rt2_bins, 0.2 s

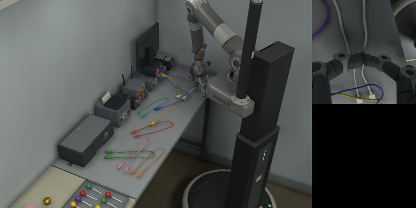R 492 -163 26, -6 0 -100, -99 11 6, 0, tips 0 -12 158, 30 96 175, 0 7 161, -30 96 176. Base. Camera -971 1521 1523, 60 -54 -60, -66 -75 1

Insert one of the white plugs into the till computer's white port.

0 128 128 130 128 128 128 255 128 125 129 128 134 125 128 133 129 128 134 125 128 128 128
